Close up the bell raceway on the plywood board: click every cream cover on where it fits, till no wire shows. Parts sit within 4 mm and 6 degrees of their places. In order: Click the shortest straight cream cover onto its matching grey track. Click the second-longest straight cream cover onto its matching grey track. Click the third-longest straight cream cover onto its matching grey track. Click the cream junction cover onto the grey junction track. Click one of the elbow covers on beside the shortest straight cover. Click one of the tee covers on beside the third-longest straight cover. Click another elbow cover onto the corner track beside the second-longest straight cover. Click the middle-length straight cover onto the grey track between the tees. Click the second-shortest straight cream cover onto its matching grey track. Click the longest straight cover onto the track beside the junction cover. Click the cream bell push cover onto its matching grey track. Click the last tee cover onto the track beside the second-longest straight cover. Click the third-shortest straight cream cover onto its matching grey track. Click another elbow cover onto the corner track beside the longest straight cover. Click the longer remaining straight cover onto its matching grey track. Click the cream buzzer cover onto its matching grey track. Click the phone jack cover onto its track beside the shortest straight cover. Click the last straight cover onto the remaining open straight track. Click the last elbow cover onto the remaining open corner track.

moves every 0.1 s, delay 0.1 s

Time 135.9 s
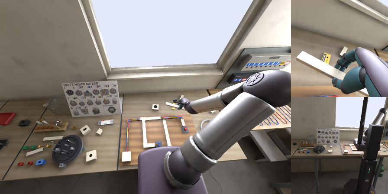C550 R565676372484598512529492595018t515531624i523565625m507564625r490543556l478542551e581549302 E496551

R430501464502461501500
R430501464502462501500
R430501464502462501500
R430500465501461501500
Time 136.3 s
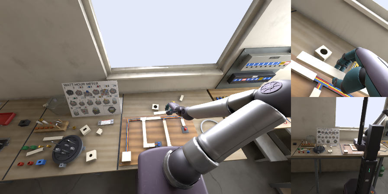C550 R540676360480598507483490598018t515531624i523565625m507564625r490543556l478542551e589553297 E496551

R430501465501461502500
R429501464501461502500
R429501464501462502500
R429501464501461502500
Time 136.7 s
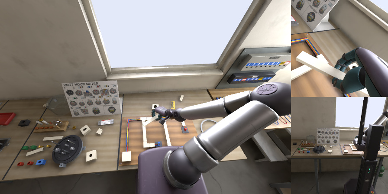C550 R515676348478597499441487579018t515531624i523565625m507564625r490543556l478542551e593560301 E496551

R429502464500461502500
R430503464500462502500
R431506465500462502500
R433510466500463502500
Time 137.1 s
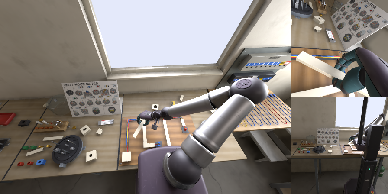C550 R490676336479597489411485544018t515531624i523565625m507564625r490543556l478542551e590568316 E496551

R440516470500466502500
R451523475500470502500
R468527483500476502500
R482527489500483502500e488546523
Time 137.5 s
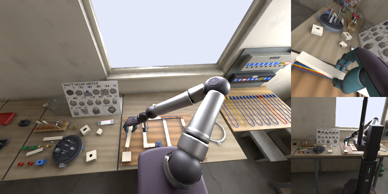C550 R470683326483597481401484505018t515531624i523565625m507564625r490543556l478542551e579583336 E496551

R493519495500490501500
hold
Rt501520494i499490497m499489496
hold
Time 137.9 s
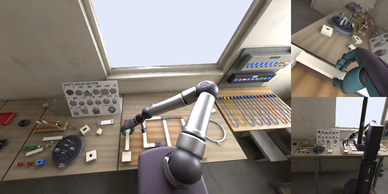C550 R467688324484597479402483493018t515531624i523565625m507564625r490543556l478542551e575595342 E496551

hold
hold
R501500499
R501503499
R501508500501500501500
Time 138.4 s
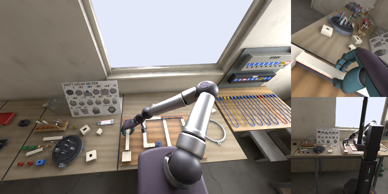C550 R467689324484597479402483493018t515531625i524564625m506564625r490543556l478542551e575595342 E496551

R501511500
R501512499
R500510498
R500508497
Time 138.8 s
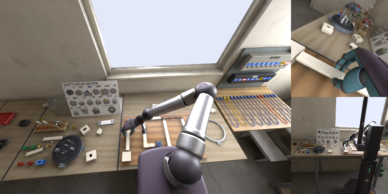C550 R467692324483597480402482493018t515531625i524564625m506564625r490543556l478542551e575598342 E496551

R499505497
R497502496
R496500497
R495499498500500499500
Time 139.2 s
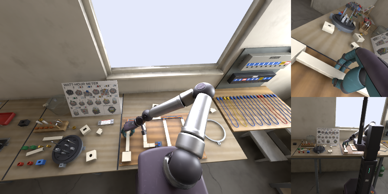C550 R467694323484597480402482493018t515531625i524564625m506564625r490543556l478542551e574599343 E496551

R496500499500500496500
R497500499501500492500
R497502499501500489500
R497504499501500488500
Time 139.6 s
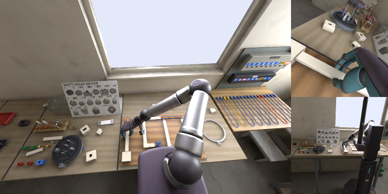C550 R466695323489597480401488493018t515531625i524564625m506564625r490543556l478542551e568595345 E496551

R498506499501500490500
R500507499501500494500
R501506499501500497500
hold
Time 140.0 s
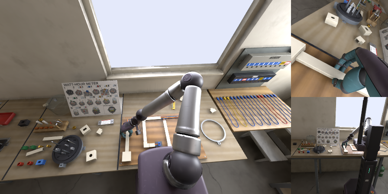C550 R465697323500598481400499493018t515530625i524564625m506564625r490543556l478542551e555585347 E496551

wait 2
Rt502526490i499488496m499488495r500500501
R501504499t504540480i497481492m499481490l500500501
R501506499t506546474i496477490m499477488
R501508499t506547473i496477490
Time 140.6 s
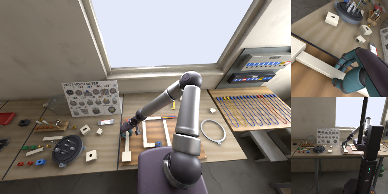C550 R465697323501598481400499493017t515531624i524563625m505563625r490543556l478542551e553584347 E496551

R501510499i497476490
R501511500t507547471r500500499l500500499
R501511499
R501511499
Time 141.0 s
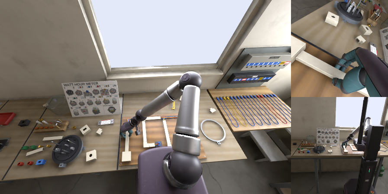C550 R465697323500598481400499493017t515532624i523563625m507563624r490543556l478542551e553584347 E496551

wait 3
R501512499
R501513499
R501514499
R501516500
R501517500
hold
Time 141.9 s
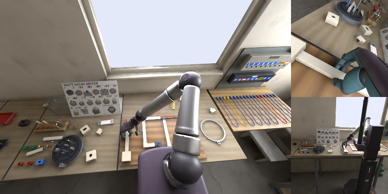C550 R464698324500598482400499492017t515531624i523563625m507563623r490543556l478542551e552585348 E496551

hold
R501509500t505538482i498483493m499483493
R501502499t501514496i499494498m499494498
R501500499t500499500i500501500m500501500
R501498499t499497500i499503500m499503500
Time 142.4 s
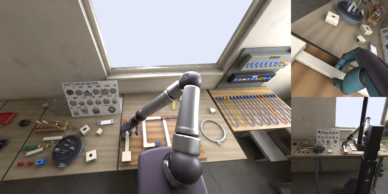C550 R465697323501598482400499492018t516530624i524563625m507563624r490543556l478542551e553584347 E496551

R500488498t500496499i500505500m500505500
R496477496500499500500t500482500i500518501m500518501r500498504l501498504
R481471487502497500500t500468499i500528501m500529501r500499504l500499503
R464473477504495500500t500475500i500522500m500522501r500498507l501498506
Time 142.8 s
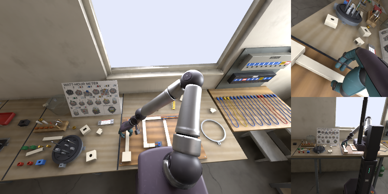C550 R464692322501598482400499492041t516519624i524575626m507575624r490542558l478541552e553581345 E496551

R447481468505493501500t499487500
R438489463506492501500t499499500r500500504l500500502
R434495460506492501500r500500502l500500502
R432497459506492501500r500500502
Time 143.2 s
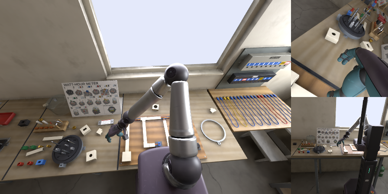C550 R446686312502599488401500484077t515500624i524592625m507592625r490541563l478540557e532570342 E496551

R433498459506493502500l501499503
R434499460506493502500r500500502
R440501463506493502500
R447503467505494502500
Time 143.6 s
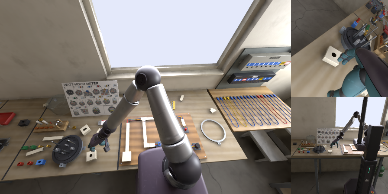C550 R422686299502600495403500475076t514501624i524592625m507592625r490541566l479539559e502565331 E496551

R461509475504495502500
R474513482503496501500
R487511490
R495506495501499501500
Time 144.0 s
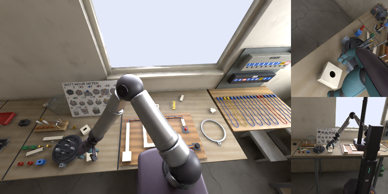C550 R409690291501600499405500469076t514501624i524592625m507592625r490541566l479539560e486567321 E496551

R499501499
hold
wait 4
R502500500
hold
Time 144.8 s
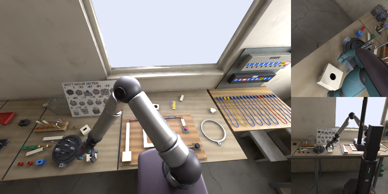C550 R408690291500600500405500469076t514501624i524592625m507592625r490541566l479539560e484568320 E496551

hold
R501499499
hold
R501500499t501506500i500494500m499495500
R501509499
R501517499t500506500i500494500m500495500
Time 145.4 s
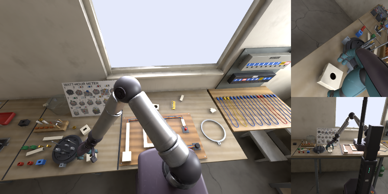C550 R408691291500600500405500469071t515504624i524589625m506590625r490541566l479539560e484568320 E496551

R501520499t500506500i500494500m500495500
R501516499t500506500i500494500m500495500
R501510499t500505500i500494500m500495500
R501504499501500500500t500505500i500495500m500495500
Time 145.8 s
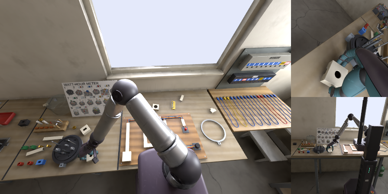C550 R408697291500600500405500469057t515511624i523582625m506583625r490541566l479539560e481573320 E496551

Rt500500501i500499500m500495500
Rm500495500
Rt500506500i500498500m500499500
Rt501516498i500493500m500496499r500500497l500500498
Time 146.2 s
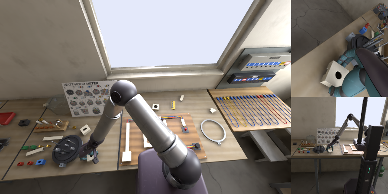C550 R408698291500600500405500469055t515510625i524580625m506579625r490541566l479539560e480573320 E496551

R501499499t501524496i499490499m500493498l501500497
R501495499t501523496i499489499m500491498
R501484500500504500500t501523496i499487498m500488497r500500497l501501497
R504470502500509500500
